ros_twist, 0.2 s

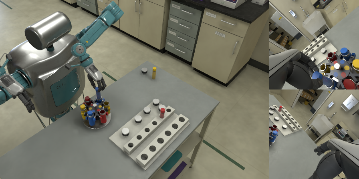R 299 -314 322, 0 0 -100, 100 -1 0, 96, tips 15 -12 123, 21 106 124, 4 106 125. L 394 24 186, 1 0 -100, -100 0 -1, 17, tips 15 -31 124, 22 -63 125, 4 -63 125. Base. Camera 1035 -568 1016, -40 59 -70, 83 56 1

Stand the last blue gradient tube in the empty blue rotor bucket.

right_twist: {linear: {x: 0.000, y: 0.000, z: 0.000}, angular: {x: 0.00, y: 0.00, z: 0.00}}
right_gripper: {position: 0.096}
right_thumb: {thumb_x: 0.000, thumb_y: 0.000, thumb_z: 0.000}
right_index: {index_x: 0.000, index_y: 0.000, index_z: 0.000}
right_middle: {middle_x: 0.000, middle_y: 0.000, middle_z: 0.000}
left_twist: {linear: {x: 0.000, y: 0.000, z: -0.149}, angular: {x: 0.00, y: 0.00, z: 0.00}}
left_gripper: {position: 0.002}
left_thumb: {thumb_x: 0.000, thumb_y: 0.000, thumb_z: 0.000}
left_index: {index_x: 0.000, index_y: 0.000, index_z: 0.000}
left_middle: {middle_x: 0.000, middle_y: 0.000, middle_z: 0.000}
cmd_vel: {linear: {x: 0.000, y: 0.000}, angular: {z: 0.00}}
